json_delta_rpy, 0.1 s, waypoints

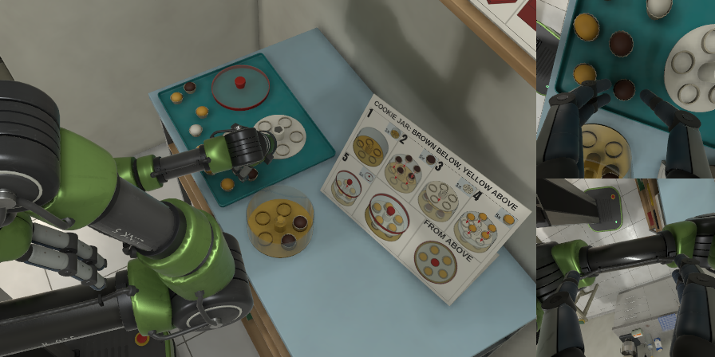R 276 -197 1496, 0 0 -100, 100 0 0, 126, tips 0 -75 146, 12 74 147, -12 74 147. L 569 328 872, -17 23 -96, 82 57 0, 40, tips 0 29 145, 12 -28 147, -12 -28 147. Base. Camera 501 -460 2037, 8 54 -84, 99 -17 -2

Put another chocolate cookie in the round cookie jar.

{"right": {"position": {"x": 0.0, "y": -0.4, "z": -0.1}}, "left": {"position": {"x": 0.6, "y": -1.0, "z": -25.1}, "rotation": {"roll": -0.3, "pitch": -0.7, "yaw": -0.5}, "index": {"index_x": 0.0, "index_y": 0.8, "index_z": 0.0}}, "base": {"forward": -0.2, "left": -0.5, "turn_left": 0.0}}
